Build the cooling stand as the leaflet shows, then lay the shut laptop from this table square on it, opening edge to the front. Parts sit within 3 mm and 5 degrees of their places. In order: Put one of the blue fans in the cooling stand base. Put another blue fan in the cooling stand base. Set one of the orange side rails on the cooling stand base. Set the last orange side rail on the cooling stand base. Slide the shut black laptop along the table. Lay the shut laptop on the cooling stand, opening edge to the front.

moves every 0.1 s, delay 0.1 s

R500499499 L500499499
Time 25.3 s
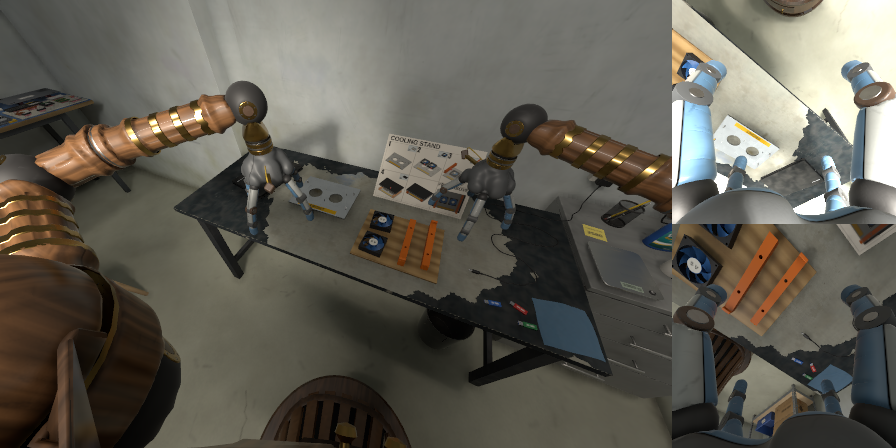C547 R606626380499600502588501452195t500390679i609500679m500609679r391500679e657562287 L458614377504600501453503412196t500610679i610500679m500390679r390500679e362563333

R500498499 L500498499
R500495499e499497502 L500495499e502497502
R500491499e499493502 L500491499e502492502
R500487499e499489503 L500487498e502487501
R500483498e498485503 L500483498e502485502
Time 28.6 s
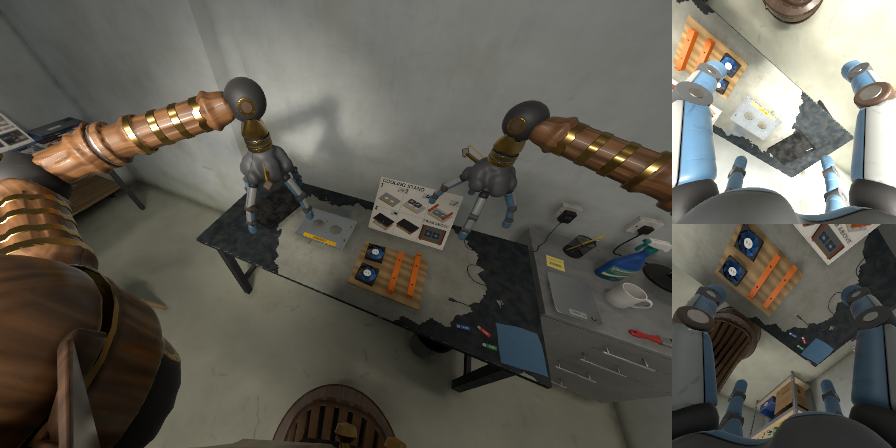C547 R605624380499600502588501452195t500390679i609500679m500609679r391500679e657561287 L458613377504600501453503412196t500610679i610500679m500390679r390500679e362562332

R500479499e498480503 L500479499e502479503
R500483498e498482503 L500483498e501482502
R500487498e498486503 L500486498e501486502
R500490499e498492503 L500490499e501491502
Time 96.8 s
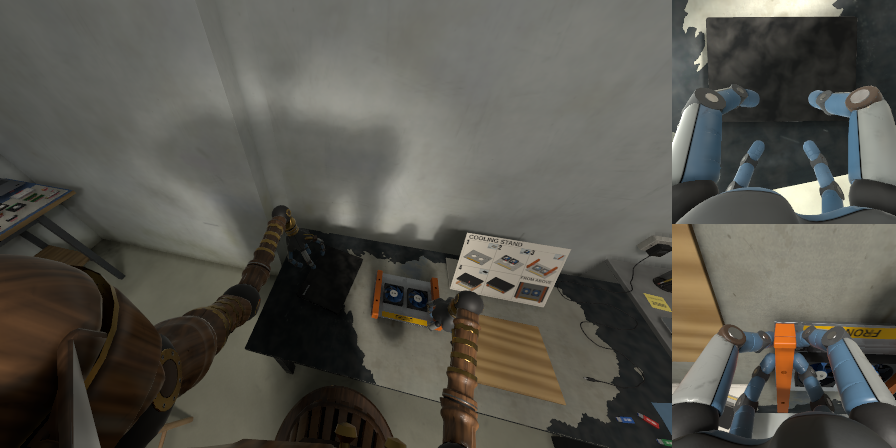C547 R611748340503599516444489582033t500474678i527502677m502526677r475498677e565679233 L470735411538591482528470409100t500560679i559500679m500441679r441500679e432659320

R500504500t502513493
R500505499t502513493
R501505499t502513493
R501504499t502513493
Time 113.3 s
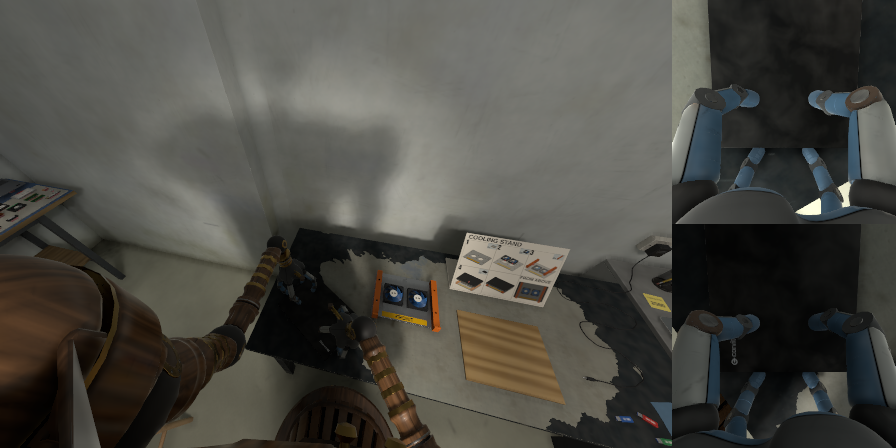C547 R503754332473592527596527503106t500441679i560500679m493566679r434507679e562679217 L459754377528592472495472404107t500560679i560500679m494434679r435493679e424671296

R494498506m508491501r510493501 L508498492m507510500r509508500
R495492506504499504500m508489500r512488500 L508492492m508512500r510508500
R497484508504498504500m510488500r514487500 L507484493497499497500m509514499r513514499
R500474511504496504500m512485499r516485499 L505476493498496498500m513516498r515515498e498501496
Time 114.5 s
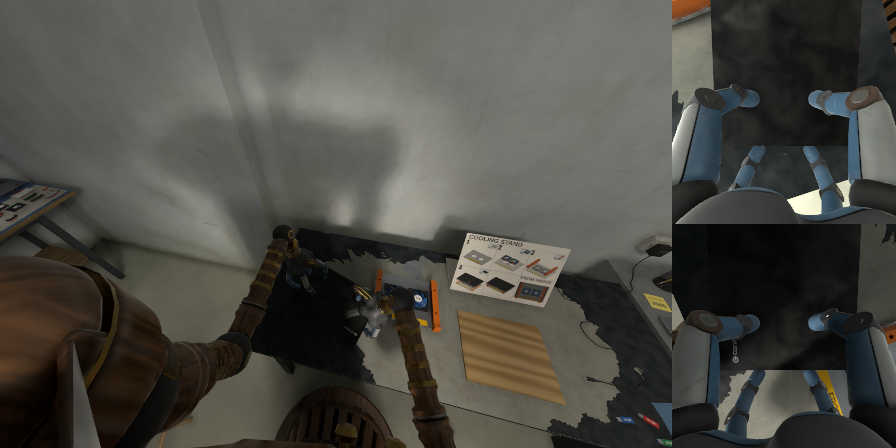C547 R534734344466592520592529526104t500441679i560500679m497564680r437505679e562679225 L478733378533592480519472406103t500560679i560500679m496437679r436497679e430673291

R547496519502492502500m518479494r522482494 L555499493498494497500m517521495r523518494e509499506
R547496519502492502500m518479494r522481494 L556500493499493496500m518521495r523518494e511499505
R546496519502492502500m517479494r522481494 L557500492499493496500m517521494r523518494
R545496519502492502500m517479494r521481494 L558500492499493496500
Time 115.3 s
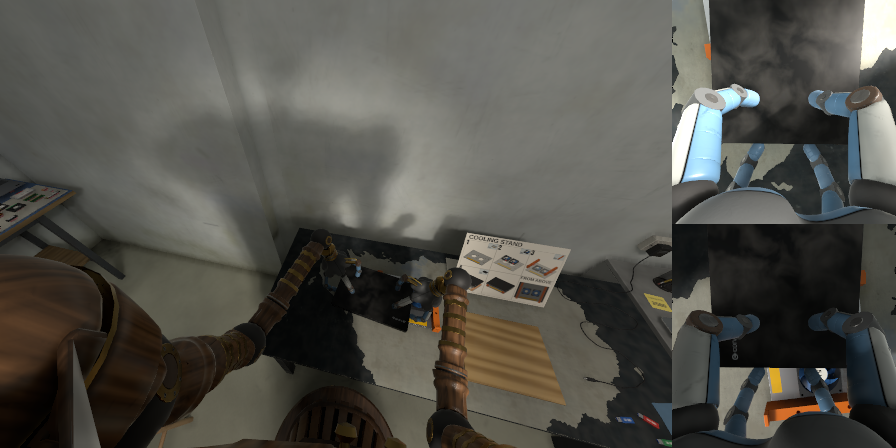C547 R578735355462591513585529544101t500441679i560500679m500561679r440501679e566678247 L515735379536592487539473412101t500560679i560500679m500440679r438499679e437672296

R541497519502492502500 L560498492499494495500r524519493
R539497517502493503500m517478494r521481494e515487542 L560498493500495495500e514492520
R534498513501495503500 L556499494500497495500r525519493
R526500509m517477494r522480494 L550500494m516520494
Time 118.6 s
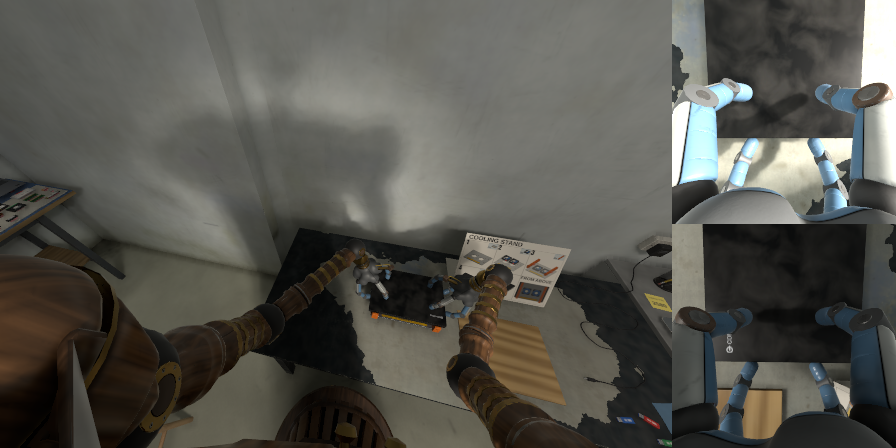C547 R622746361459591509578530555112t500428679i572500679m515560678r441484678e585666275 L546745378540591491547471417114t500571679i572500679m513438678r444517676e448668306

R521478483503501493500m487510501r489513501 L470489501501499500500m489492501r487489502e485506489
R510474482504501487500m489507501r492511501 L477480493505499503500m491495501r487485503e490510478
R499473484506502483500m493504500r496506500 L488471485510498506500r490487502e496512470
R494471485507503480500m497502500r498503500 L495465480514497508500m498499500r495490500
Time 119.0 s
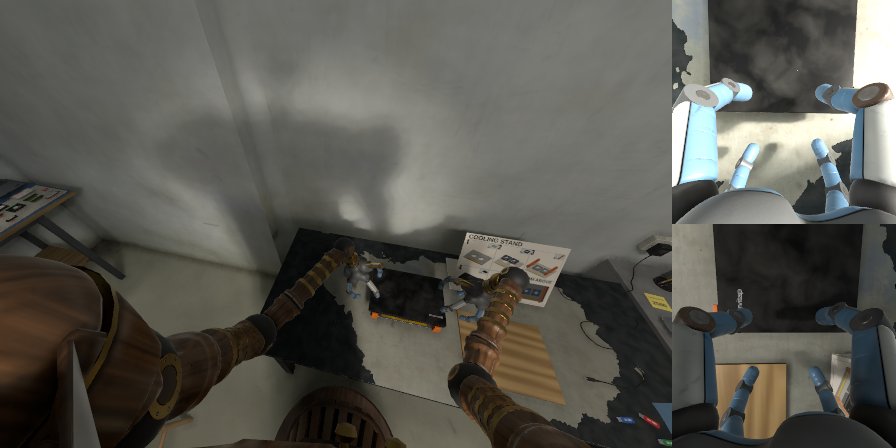C547 R629739355469594513581519555122t500428679i572500679m503570679r430497679e581670268 L537741378540592494548474416123t500571679i572500679m502429679r433510678e443671299

R492468483508503478500 L496461478516497509500
R492467483508503477500 L497460478517497509500
R492469484508502479500 L497463481515497508500
R494473486506502484500 L498471484511497507500
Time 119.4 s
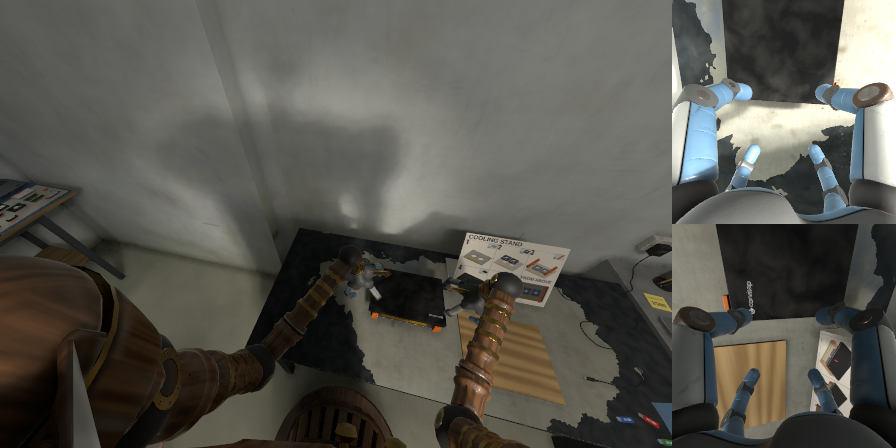C547 R628726350501597525584486552124t500428679i572500679m500572679r428500679e570678247 L534725371529594517553499415124t500572679i572500679m500428679r428500679e446677281

R495480490504501491500 L498481489
R497487495502500496500 L499489494502500502500
R498494498 L499495498
hold
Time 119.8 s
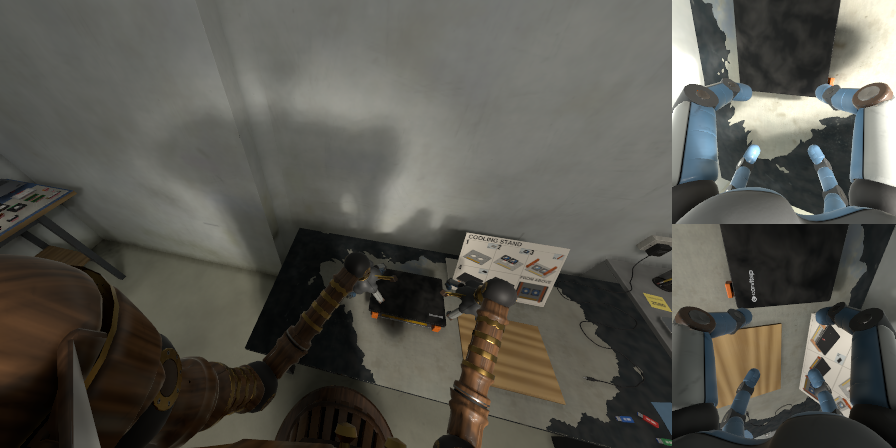C547 R627717346516594531582470549124t500428679i572500679m500572679r428500679e566679237 L534716367523593528555511417124t500572679i572500679m500428679r428500679e449678274

hold
hold
hold
hold
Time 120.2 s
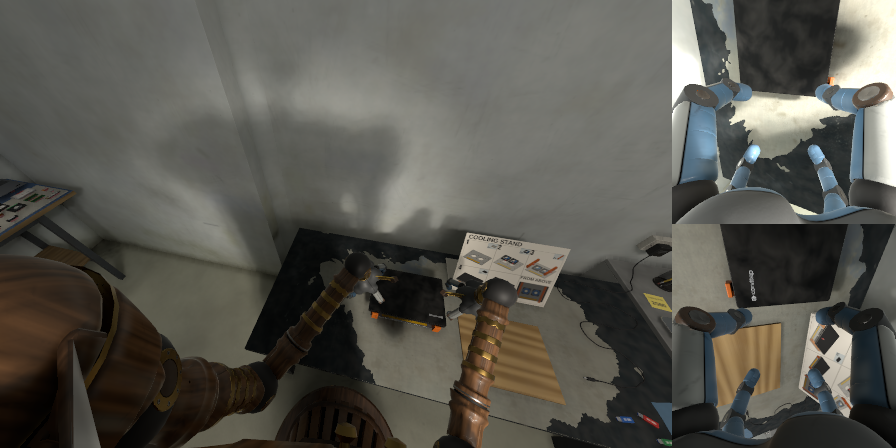C547 R627716346516594531582470549124t500428679i572500679m500572679r428500679e566679237 L533715366523593528555511417124t500572679i572500679m500428679r428500679e449678274

R498499499
R497498499 L498500500
hold
hold
hold
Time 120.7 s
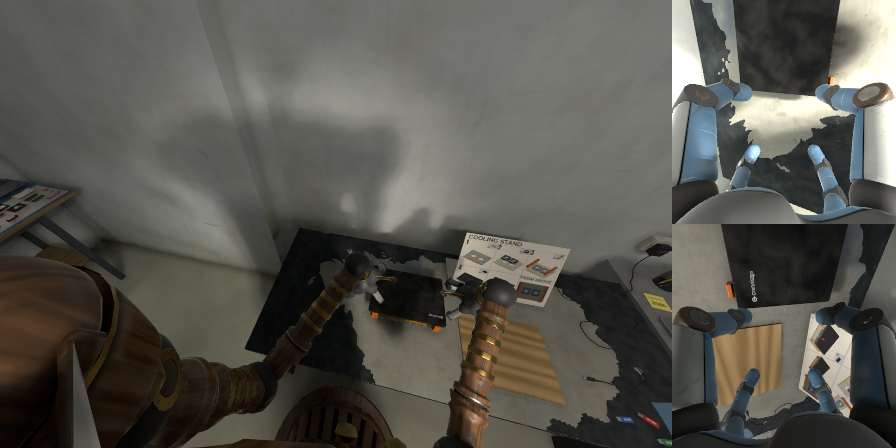C547 R626716345516594531582470549124t500428679i572500679m500572679r428500679e566679236 L533715366523593528555511417124t500572679i572500679m500428679r428500679e449678273

hold
hold
hold
hold
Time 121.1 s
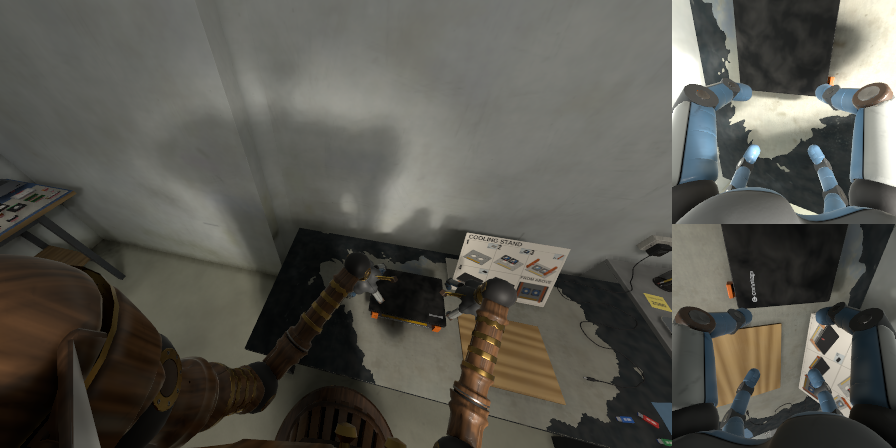C547 R626716345516594531582470549124t500428679i572500679m500572679r428500679e566679236 L533715366523593528555511417124t500572679i572500679m500428679r428500679e449678273

hold
hold
hold
hold
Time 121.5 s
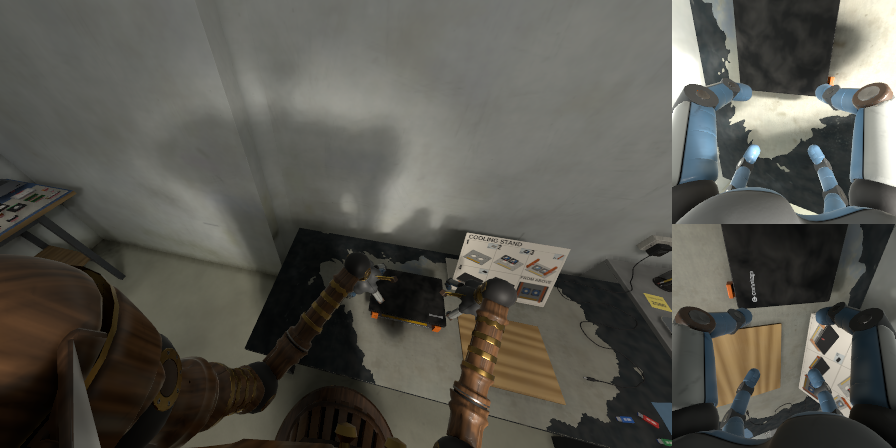C547 R626716345516594531582470549124t500428679i572500679m500572679r428500679e566679236 L533715366523593528555511417124t500572679i572500679m500428679r428500679e449678273

done
